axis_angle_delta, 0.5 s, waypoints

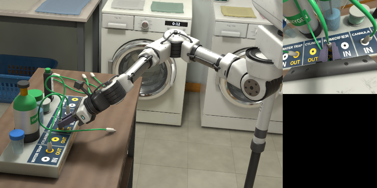R 908 -69 915, 77 -21 -61, -25 -97 2, 14. Base. Camera 894 1297 1735, -17 -87 -46, -99 16 5

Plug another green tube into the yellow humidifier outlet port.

position: -0.1 -0.1 -2.1; rotation: 0.29 0.96 0.01 2.4; gripper: 0.0
